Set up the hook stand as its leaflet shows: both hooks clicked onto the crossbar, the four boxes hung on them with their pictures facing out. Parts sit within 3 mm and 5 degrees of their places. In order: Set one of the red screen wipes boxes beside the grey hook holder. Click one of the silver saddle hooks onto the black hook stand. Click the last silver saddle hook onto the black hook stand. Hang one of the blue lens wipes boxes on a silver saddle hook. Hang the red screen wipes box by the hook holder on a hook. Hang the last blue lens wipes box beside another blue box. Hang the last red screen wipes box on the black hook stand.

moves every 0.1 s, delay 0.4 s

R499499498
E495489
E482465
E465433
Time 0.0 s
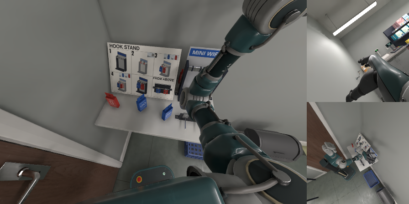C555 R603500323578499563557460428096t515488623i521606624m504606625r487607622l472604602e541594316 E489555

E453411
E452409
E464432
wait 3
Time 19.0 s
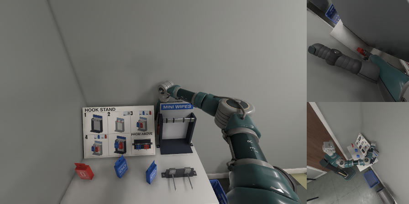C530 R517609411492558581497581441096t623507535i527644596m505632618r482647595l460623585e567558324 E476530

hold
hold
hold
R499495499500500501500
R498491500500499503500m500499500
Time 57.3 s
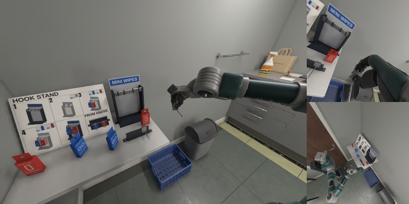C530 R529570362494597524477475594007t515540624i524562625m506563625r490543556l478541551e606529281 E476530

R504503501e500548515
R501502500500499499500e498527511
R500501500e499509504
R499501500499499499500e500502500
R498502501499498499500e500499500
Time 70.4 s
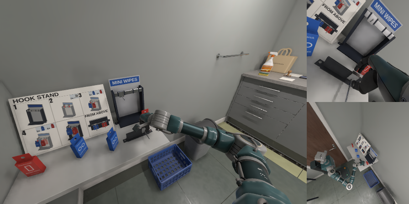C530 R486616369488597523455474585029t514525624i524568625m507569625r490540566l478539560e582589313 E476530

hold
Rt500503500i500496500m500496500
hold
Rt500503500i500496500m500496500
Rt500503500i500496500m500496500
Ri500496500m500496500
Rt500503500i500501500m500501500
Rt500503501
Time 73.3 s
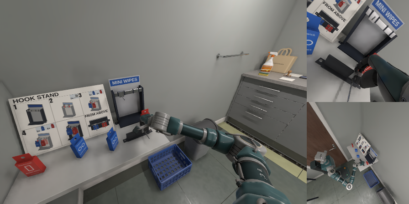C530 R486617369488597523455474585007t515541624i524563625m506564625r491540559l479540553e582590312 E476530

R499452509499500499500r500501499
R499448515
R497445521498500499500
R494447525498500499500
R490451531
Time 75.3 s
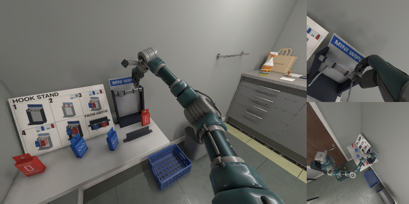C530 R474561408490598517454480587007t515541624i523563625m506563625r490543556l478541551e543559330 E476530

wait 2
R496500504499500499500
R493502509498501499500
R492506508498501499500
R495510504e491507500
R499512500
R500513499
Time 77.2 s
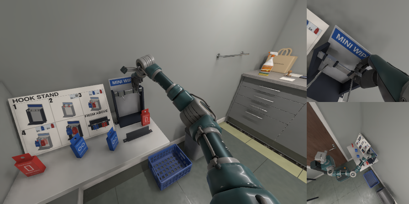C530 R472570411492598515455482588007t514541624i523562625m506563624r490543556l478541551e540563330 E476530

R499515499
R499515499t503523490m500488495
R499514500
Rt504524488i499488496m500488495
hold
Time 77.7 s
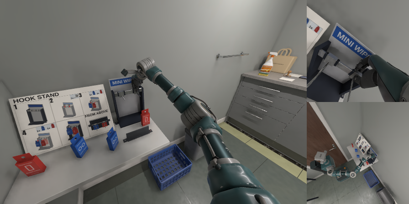C530 R472572412491598517455481587007t514541623i523563625m506563624r490543556l478541551e541565331 E476530

R499508500
R498502500
R498497500
R498494500
R499493499
hold
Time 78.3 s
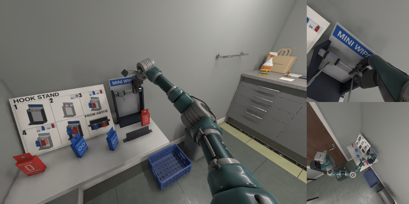C530 R472573412491598516455481587007t515542623i524564625m507564624r490543556l478541551e541565331 E476530

Rm499490496
hold
Rt504526488
Rt502514495i499495499m499495498
Rt500499500i500499500m501500500
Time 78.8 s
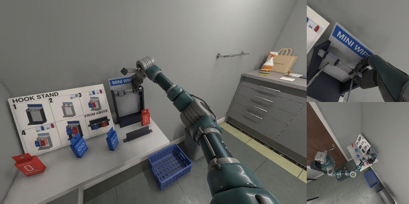C530 R472572411492599515455483588007t515541623i524563625m507563625r490543556l478541551e540564330 E476530

Ri500501500m500501500
Rt500499500i500502500m500502500
Rt500500499i500503500m500502500
Rt500498500i500503500m500503500
Rt500488500i500506500m500506500r500498503l500500502
Rt501487500m500504500r500497504l500499503
Rt501491500i500502500m500501500r500498507l501498506
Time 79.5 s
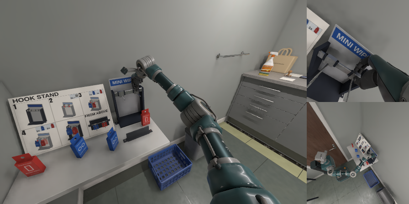C530 R472571411492598516455482588012t514538624i524564625m507564625r490543556l478541551e540563330 E476530

Ri500499500
Rr500500504l500500503
Rl500500502
Rr500500502l500500502
hold
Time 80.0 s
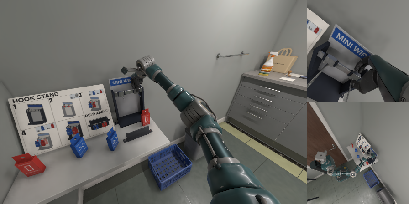C530 R472571411492598516455482588029t515526624i524570625m507570625r490540561l478540554e540563330 E476530

R499495497
R500487496500501500500
R499480489499502502500
R498480480497505506500
R497484467495508510500
R495488455493512514500
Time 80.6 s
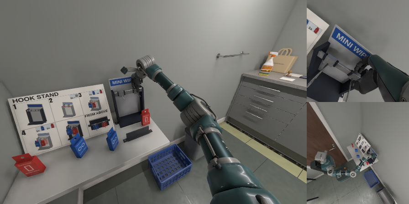C530 R472570411492598515455483588029t515525624i524569625m507569625r490540566l479540559e540563330 E476530

R490494447492514516500
R484500444492514517500e511521498
R478508447493512515500e504524498
R472515452494509512500
R467522456495507509500
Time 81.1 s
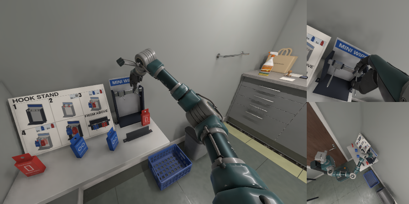C530 R470562396478597510470483594029t515525624i524569625m507569625r490540566l479540559e546563330 E476530

R464525459495506507500
R463526461496505507500
R463526461497505506500e477522498
R464527461497505506500
R463527461496506506500
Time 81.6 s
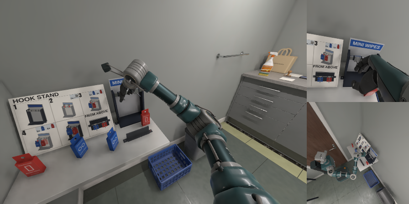C530 R457568372459591507491488599029t515525624i524569625m507569625r490540566l479540559e547573329 E476530

R464526462496506507500
R463526461497505507500e475512496
R465526462497505507500e479502498
R466524464497505506500e480490501
R471521469497504505500e481491500
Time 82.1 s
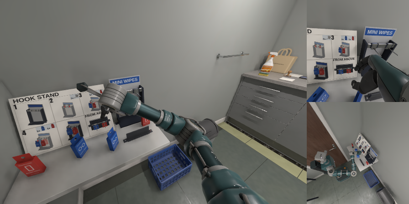C530 R438582354449586506502494600029t515525624i524569625m507569625r490540566l479540559e536583328 E476530

R479515477498503504500e483497498
R488509486
R495504493
hold
hold
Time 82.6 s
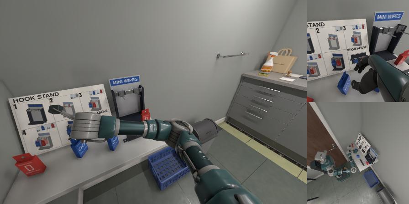C530 R422594337441581506510500599029t515525624i524569625m507569625r490540566l479540559e524583327 E476530

hold
Rt500496502i500505502m499502501r500500501
Rt500485503i499515503m499512502r500497512l501498506
Rt500473501i498527501m499523502r498512541l501500526
Rt500470497i497526498m498528500r496547553l497523546
Rt500478496i498520496m498523498r497564538l491558537
Rm499515498r500546513l492561514
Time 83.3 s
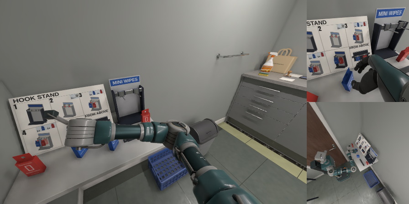C530 R420595335440580506511500599031t515524624i524571626m507569625r490540566l479540559e521584326 E476530

Rr501524499l496537497
Rr500510498l500515494
hold
hold
Rr500501500
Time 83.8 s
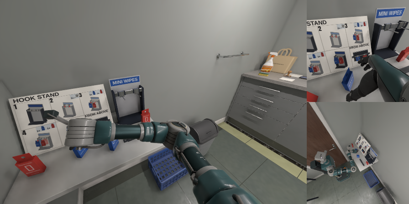C530 R420595335440580506511500599096t515489623i521605624m504604626r487596623l472589608e521584326 E476530

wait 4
R492509499t500510502i500492502m500495500r500495500l500496502
R485518500i500491502m500490500r500489500
R480526501t500509501i500493501m500488500r500488500l500495502
R481526501500499500500t500505500i500497500m500495500r500495500l500497501e489505496
R483522500i500497500m500497500r500497500e491496499
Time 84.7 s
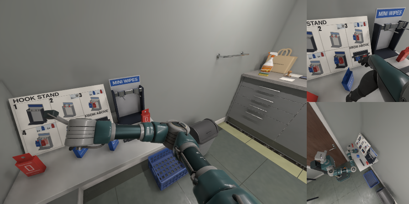C530 R420595335440580506511500599096t515488623i521605624m504606625r487607621l472603603e521584326 E476530

R487517500r500499500e493490501
R493509500t500505501i500499500m500498500l499503499e496492501
Rt500501500
Rt500503500
Rt500508500i500497500m500498500
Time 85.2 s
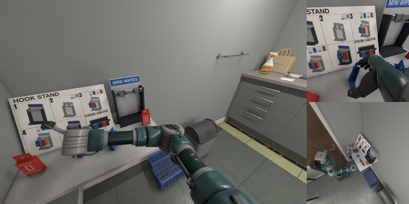C530 R411607335440580506510501599080t515500624i521595626m504595625r487594621l473592608e517586325 E476530

Rt500498500i500499500m499500500
Rt500502500i500498500m500495500r500494500l500495502
Rt500506500i500493500m500490500r500488500l500489502
Rt500509500i500491500m500488500r500488500l500489502
Rt500509500i500491500m500490500r500494500l500495500
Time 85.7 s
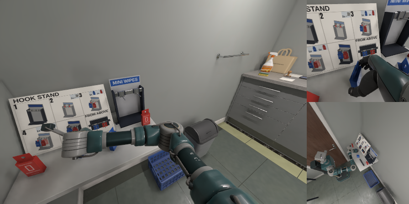C530 R410609336440580506510501599071t515507625i521593626m504592625r487594621l472595607e516584325 E476530

Rt500501500i500491500m500495500r500495500l500496500
Rt500496500i500497500m500500499r500496500
Rt500497499i500500499
Rt500504499i500500499m500499499r500496500l500496500
Rt500509499i500496499m500497500r500499500l500499500
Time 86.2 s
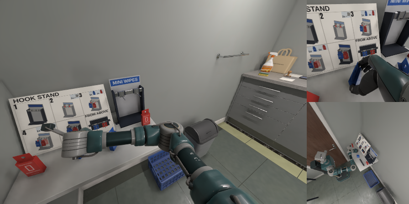C530 R410609336440580506510501599054t515512625i521583626m504581626r487582621l472583609e516584325 E476530

Rt500512499i500493500m500495500r500497500l500497500
hold
Rt501511499i500493499m500494499r500496500l500496500
Ri500493499
Rt501512499
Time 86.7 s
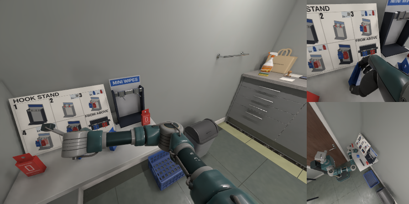C530 R410609336440580506510501599053t515512624i521580625m504580625r487576621l472578610e516584325 E476530

hold
R499498499
R501488500500501500500
R504476502500503500500
R514466508500508500500
R525464514500513499500e508475507
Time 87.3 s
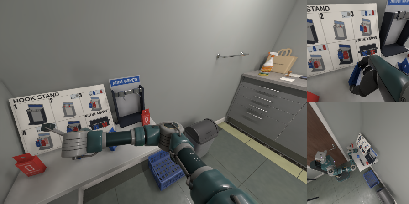C530 R410609336440580506510500599051t515512624i521579625m504578625r487572621l472574610e516584325 E476530

R534464520500517499500e514461509
R538465523500519499500e517455508
R538466524500520500500
R538467524500520499500
R538468524500520499500
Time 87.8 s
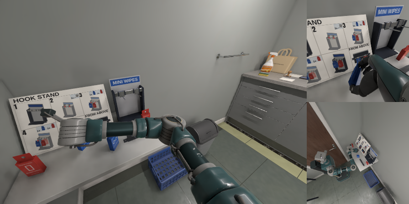C530 R417595340442580513523501597051t515512624i521579625m504578625r487572621l472574610e517577327 E476530

R538467525500520499500e521433496
R540473525500522499500e523424492
R545479528501524499500e522437489
R545499528500524499500e516470493
R541517528499522499500e512485496
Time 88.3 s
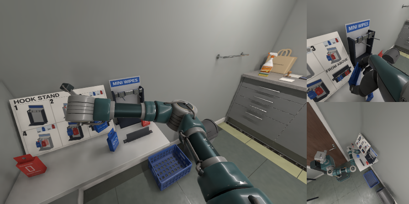C530 R437580354450580532554501584051t515512624i521579625m504578625r487572621l472574610e525562330 E476530

R533525527499519499500e506497499
R524522525500515499500
R510515522500510499500
R500507518
R495501510
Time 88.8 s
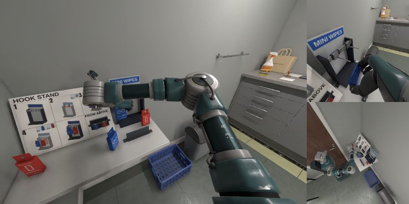C530 R458577369466581548582501557051t515512624i521579625m504578625r487572621l472574610e534537326 E476530

hold
hold
R500499499
hold
R498499502
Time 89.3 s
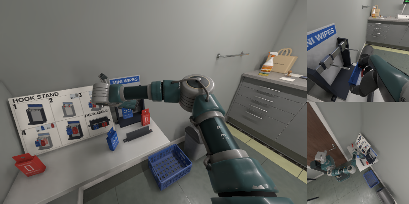C530 R462582378473581552588500547051t515512624i521579625m504578625r487572621l472574610e533539327 E476530

R497499506501498501500
R494499512501497501500
R492500516
R489501518500499500500
R488501518
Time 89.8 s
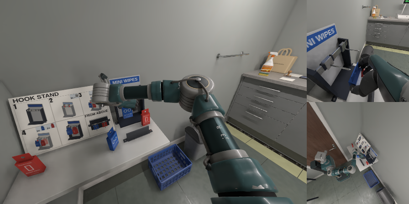C530 R462582379472581552588500547051t515512624i521579625m504578625r487572621l472574610e533539327 E476530

R489501519
R489500519
R490502517
R492503513
R495503507
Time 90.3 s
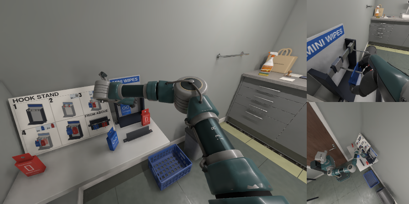C530 R457583388470581551587501549051t515512624i521579625m504578625r487572621l472574610e528540327 E476530

hold
hold
hold
hold
Rt501509500i499495500m500496500
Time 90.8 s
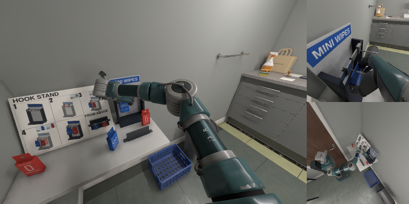C530 R454584396470580551587500550051t515512624i521579625m504578625r487572621l472574610e522543326 E476530

Rt500503500i500498500m500499500
Rt500499500i500501500m500501500r500501500l500501500
Rt500499500m500501500r500502500l500502500
Rt500498500i500502500m500502500r500503500l500503500
Rt500498500i500502500m500502500r500503500l500503500
Rt500495500i500506500m500506500r500507500l500507500
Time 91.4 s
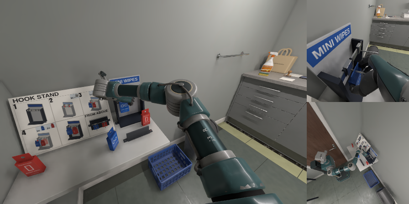C530 R454584395470580552587500550052t515512624i521579625m504579625r487572621l472574610e522543326 E476530

Rt500495500i500507500m500507500r500513500l500512500
Rt500497500i500505500
Rr500507500l501505499
Rl501502499
hold
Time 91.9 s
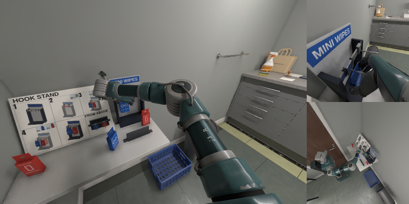C530 R454584395470580552587500549062t515507624i521585625m504584625r487579622l472582610e522543326 E476530

hold
R503490492t500495500i500505500m500506500r500505500l499507498
R507479485
R515470477i500504500m500504500r500504500l499506498
R521472472
R533484469500499500500
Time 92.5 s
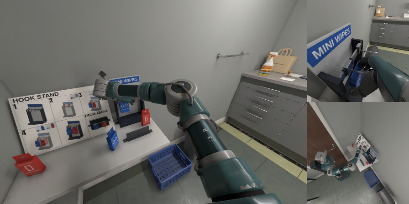C530 R454584395470580552587500549068t515505624i521588625m504588625r487589622l473588610e522543326 E476530

R542498468
R549508468500498500500
R549512471
R548521479500498500500
R544530491500498500500
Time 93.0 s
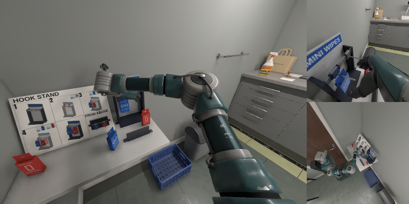C530 R465573383470580552586500550078t515500624i521593625m504593625r487594622l472595607e534536326 E476530

R532538508500498500500
R519539520
R508531522500499500500
R503521517
R501509508
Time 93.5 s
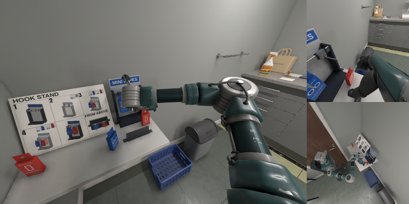C530 R488583374467579551585501553078t515500624i521593625m504593625r487594622l472595607e560540324 E476530

hold
hold
hold
hold
R496508505
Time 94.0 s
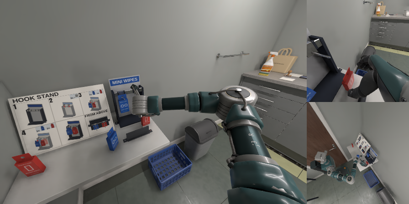C530 R491595383467579551584501554078t515500624i521593625m504593625r487594622l472595607e564547324 E476530

R492517510
R489525514e486507506
R489524515e485508506
R491521513
R493516509
R496509504
hold
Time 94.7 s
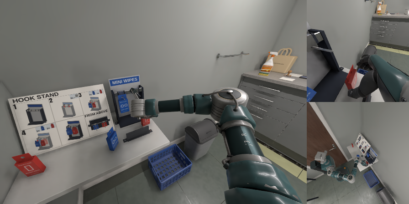C530 R489603387467580551584501554078t515500624i521593625m504593625r487594622l472595607e561549326 E476530

R499499499
hold
hold
hold
Rt500503500i500498500m500497500r500498500l500498501
Rt500508500i500492500m500492500r500492500l500492502
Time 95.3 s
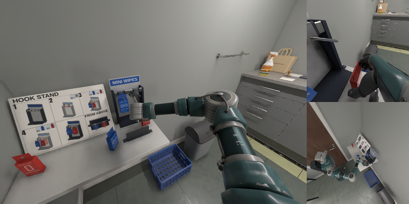C530 R486608391467579551584501554078t515500624i521593625m504593625r487594622l472595607e556552327 E476530

Rt500512500i500488500m500488500r500488500l500489502
Rt500511500i500489500m500488500r500488500l500493501
Rt500501500i500499500m500499500r500494500l500496500
Rt500506500i500498500m500499500r500495500l500495500
Rt500510499i500496499m500498499
Rt500512499i500494499m500496499r500499500l500498500
Rt501511499i500493500m500495500r500498500l500498500
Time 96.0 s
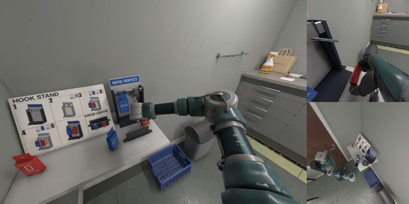C530 R486608391467579551584501554055t515511624i521582626m504581625r487582622l472584609e556552327 E476530

Ri499492500m500494500r500497500l500497500
hold
Rt501511499
Ri500493499
hold
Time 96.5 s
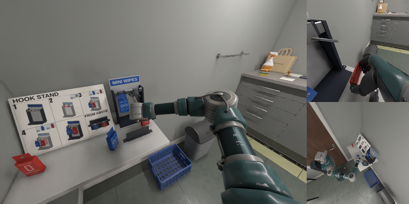C530 R486608391467579551584501554052t515514624i521581625m504581625r487577622l472579609e556552327 E476530

R500493498
R500481497
R499466494500501500500
R498455489500504500500
R495451487499505499500
R493452489499506499500
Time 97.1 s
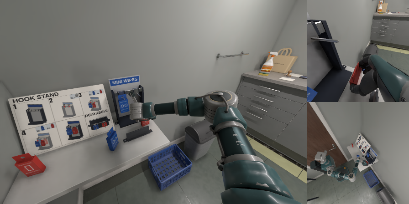C530 R486608391467580551584501554051t515514625i521580625m504580626r487575622l472577609e556552327 E476530

R492463497499505499500
R490478506500503500500
R492491510
R495498506
hold
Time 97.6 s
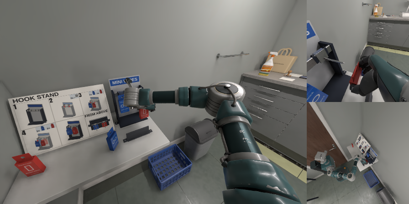C530 R485587387470580552587501549051t515514625i521580625m504580626r487575622l472577609e555543326 E476530

hold
hold
R498499504499499499500
R497499511498499498500
R494500516
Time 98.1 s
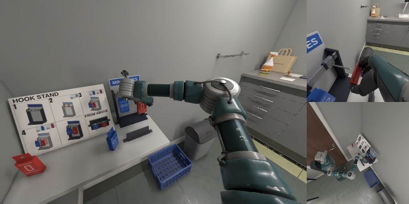C530 R482582390472580552588501547051t515514625i521580625m504580626r487575622l472577609e551541326 E476530

R491501518
R489502518
R488501518
R489501519t500512499
R489501518
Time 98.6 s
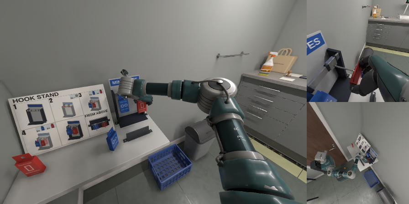C530 R481582394472582551588500547051t515514625i521580625m504580626r487575622l472577609e548541327 E476530

R491503514
R494503509500499500500
R497501505
hold
hold
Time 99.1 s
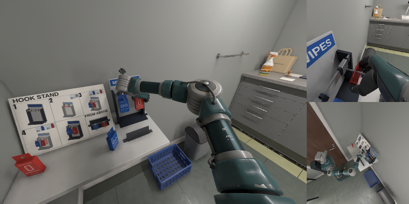C530 R476583404472582551588500547051t515514625i521580625m504580626r487575622l472577609e539543328 E476530

hold
Rt500506499i500497500m500498499
Rt500501500i500499500m500499500
Rt500499500i500501500m500501500r500501500l500501500
Rt500499500i500502500m500502500r500502500l500502500
Rt500498500i500502500m500503500r500503500l500503500
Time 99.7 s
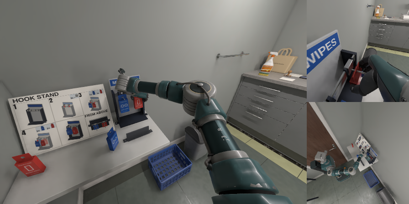C530 R474584407472582550588500548051t515514625i521580625m504580626r487575622l472577609e536544328 E476530

Rt500497500i500503500m500503500r500504500l500504500
Rt500493500i500507500m500506500r500512500l501509500
Ri500505500
Rt500497500
Rl500502500
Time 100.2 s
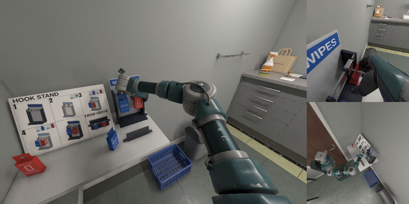C530 R474584407472582550588500548056t515511625i521582625m503583626r487577622l472579609e536544328 E476530

Rl500502500
Rl500502499
hold
hold
R503490492t500495500i500505500m501505500r500506500l499507498
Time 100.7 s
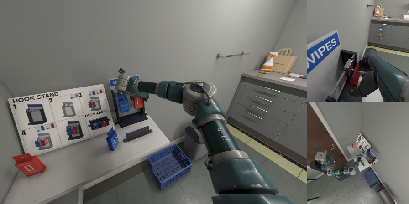C530 R474584407472582550588500548068t515505625i521588625m503588626r487588622l473588609e536544328 E476530

R506479484l499507498
R509470475500499500500i500504500r500504500l499507498
R510472467500496500500
R505487456500491500500e532488493
R499503448500486500500
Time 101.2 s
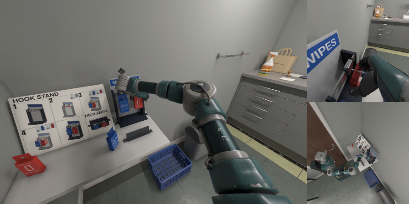C530 R475583406472582550588500548070t515504625i521589625m504590626r487590622l473588609e537543328 E476530

R493515445500482500500
R489518445500480500500
R483521448500478500500
R478522450500476501500
R474523454500474501500
